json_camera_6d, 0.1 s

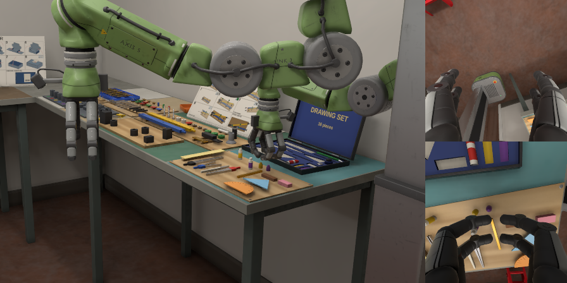R 156 52 1533, -2 96 27, 45 25 -86, 12, tips 18 -14 131, 18 14 130, -18 13 130, -18 -14 130. L -250 2 1018, -2 96 26, -18 -26 95, 126, tips 18 74 147, 18 -74 147, -18 -74 147, -18 74 147. Base. Camera 495, 3 -96 -26
{"right": {"position": [0.156, 0.052, 1.533], "rotation": [0.891, -0.103, 0.442, 0.453, 0.246, -0.857], "gripper": 0.012, "thumb": [0.018, -0.014, 0.131], "index": [0.018, 0.014, 0.130], "middle": [-0.018, 0.013, 0.130], "ring": [-0.018, -0.014, 0.130]}, "left": {"position": [-0.250, 0.002, 1.018], "rotation": [-0.983, 0.027, -0.184, -0.185, -0.261, 0.947], "gripper": 0.126, "thumb": [0.018, 0.074, 0.147], "index": [0.018, -0.074, 0.147], "middle": [-0.018, -0.074, 0.147], "ring": [-0.018, 0.074, 0.147]}, "base": [0.000, 0.000, 0.000]}

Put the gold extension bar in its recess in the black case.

{"right": {"position": [0.120, 0.059, 1.516], "rotation": [0.810, -0.135, 0.571, 0.586, 0.230, -0.777], "gripper": 0.012, "thumb": [0.018, -0.014, 0.131], "index": [0.018, 0.013, 0.130], "middle": [-0.018, 0.014, 0.131], "ring": [-0.018, -0.015, 0.131]}, "left": {"position": [-0.250, 0.002, 1.018], "rotation": [-0.983, 0.028, -0.184, -0.185, -0.262, 0.947], "gripper": 0.126, "thumb": [0.018, 0.074, 0.147], "index": [0.018, -0.074, 0.147], "middle": [-0.018, -0.074, 0.147], "ring": [-0.018, 0.074, 0.147]}, "base": [0.000, 0.000, 0.000]}
